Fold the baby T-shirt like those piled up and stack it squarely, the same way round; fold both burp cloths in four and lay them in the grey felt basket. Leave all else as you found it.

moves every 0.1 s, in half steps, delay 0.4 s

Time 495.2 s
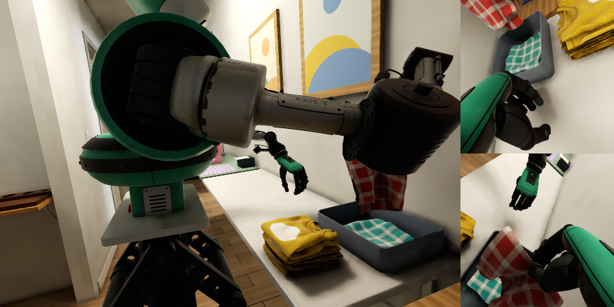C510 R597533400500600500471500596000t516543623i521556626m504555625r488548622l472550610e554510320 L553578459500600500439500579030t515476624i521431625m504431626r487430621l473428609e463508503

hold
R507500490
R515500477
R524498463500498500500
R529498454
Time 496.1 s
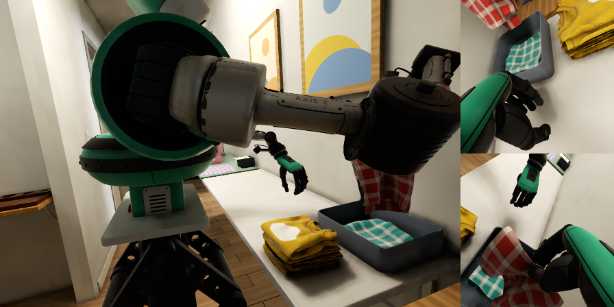C510 R600533396500600500471500596000t516543623i521556626m504555625r488548622l472550610e553510318 L553578460500600500439500579030t515476624i521431625m504431626r487430621l473428609e463508503

R520502454
R518506453
R517516451
R517526451
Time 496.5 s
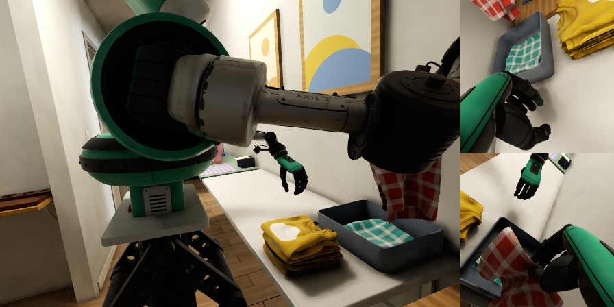C510 R606533385500600500469500595000t516543623i521556626m504555625r488548622l472550610e553508316 L553578459500600500439500579030t515476624i521431625m504431626r487430621l473428609e463508503

R515534459
R512540468
R505548483
R501552498
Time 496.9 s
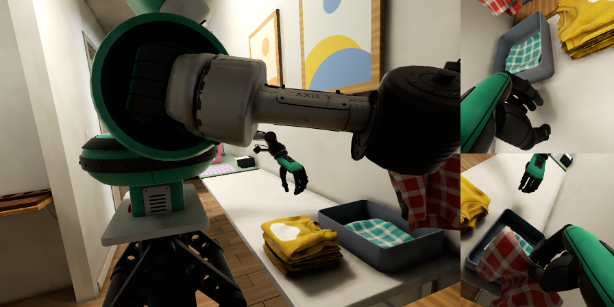C510 R610535375500600500469500595000t516543623i521556626m504555625r488548622l472550610e553508312 L553578460500600500438500579030t515476624i521431625m504431626r487430621l473428609e463508503

R498554506e494516498
R497550510
R492540519
R488528532
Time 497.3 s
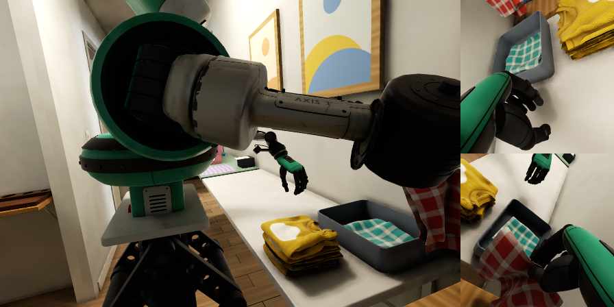C510 R613544368500600500469500595000t516543623i521556626m504555625r488548622l472550610e551511309 L553578459500600500438500579030t515476624i521431625m504431626r487430621l473428609e463508503

R486520546
R482518553
R482518553
R483520549
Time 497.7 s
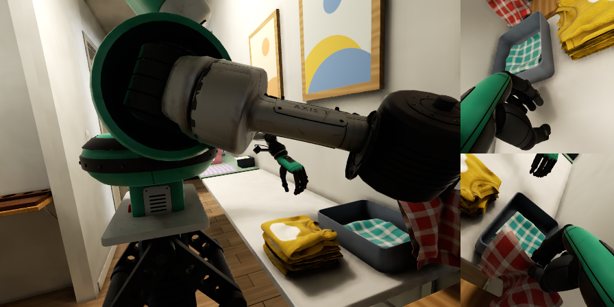C510 R612555370500600500469500595000t516543623i521556626m504555625r488548622l472550610e550515310 L553578459500600500438500579030t515476624i521431625m504431626r487430621l473428609e463508503

R483522547
R484526545
R487528542
R488530540
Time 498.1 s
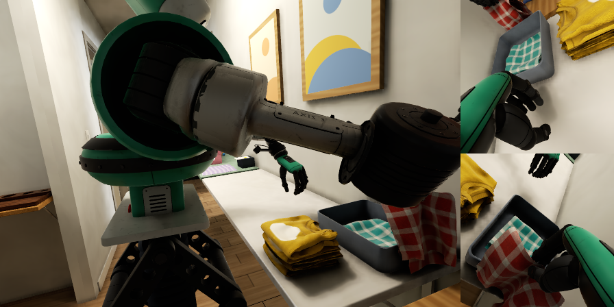C510 R608559381500600499469501595000t516543623i521556626m504555625r488548622l472550610e550518314 L553578460500600500438500579030t515476624i521431625m504431626r487430621l473428609e463508503

R486534538
R488536534
R492532527
R494524519
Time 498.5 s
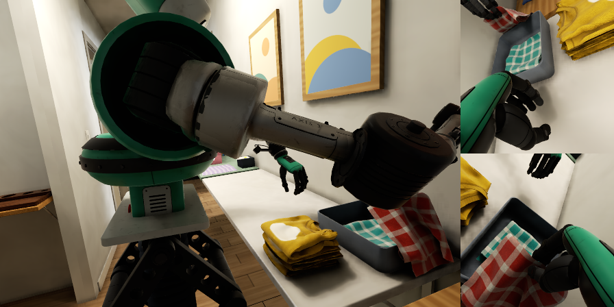C510 R605565391500600499469501595000t516543623i521556626m504555625r488548622l472550610e550521320 L553578459500600500439500579030t515476624i521431625m504431626r487430621l473428609e463508503

R495512509m500488494
R498502501
hold
hold
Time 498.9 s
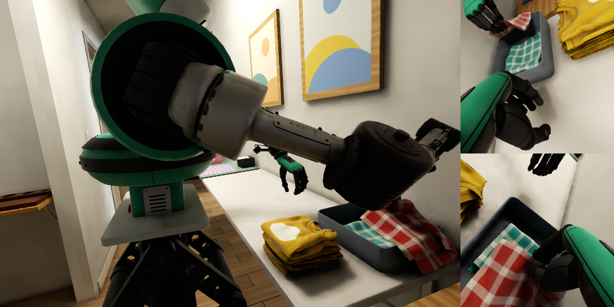C510 R603573398500600499469501595000t516543623i521556626m504555625r488548622l472550610e549523325 L553578459500600500439500579030t515476624i521431625m504431626r487430621l473428609e463508503

Ri499476489m502489495
hold
hold
hold
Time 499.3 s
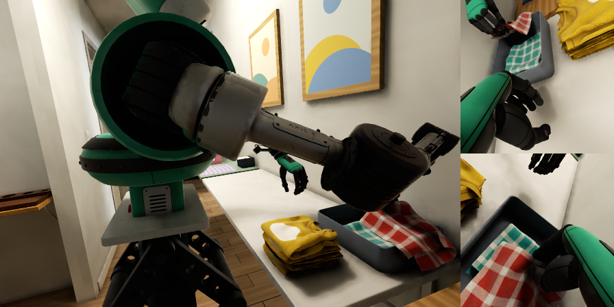C510 R602574400500600500469500595000t516543623i521557626m503554625r488548622l472550610e549524326 L553578459500600500439500579030t515476624i521431625m504431626r487430621l473428609e463508503

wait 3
R498504506
R497508510498498499500
R495512517494498498500
R494512521494500498500
R493514523495500496500
R493514523493500496500
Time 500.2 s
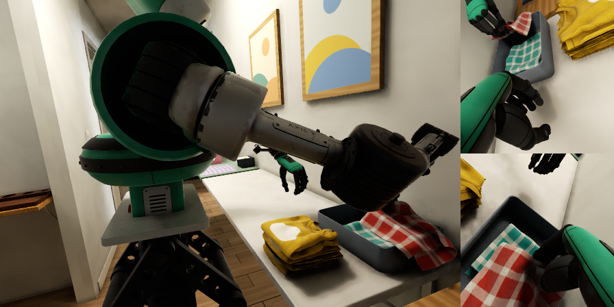C510 R602575400500600499469501595000t516543623i520556626m503554625r488548622l472550610e549524326 L553578459500600500438500579030t515476624i521431625m504431626r487430621l473428609e463508503

R492514525492500498500
R493514523494500498500e502492521
R493514523494500498500
R492512525493500496500
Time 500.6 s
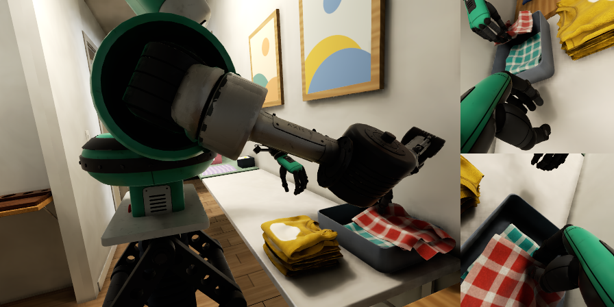C510 R601578404502600495469506595000t516543623i520556626m503554625r488548622l472550610e549524330 L553578460500600500439500579030t515476624i521431625m504431626r487430621l473428609e463508503

R490512524493500496500
R490512524492500498500
R492512525492500498500
R492514525492500498500
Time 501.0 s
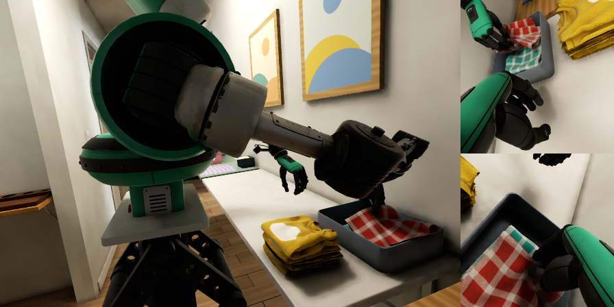C510 R599581410503599490469511594000t516543623i520556626m503554625r488548622l472550610e549523335 L553578460500600500438500579030t515476624i521431625m504431626r487430621l473428609e463508503

R493514523495500496500
R493514523495500496500
R493514523494500498500
R493516523496500499500
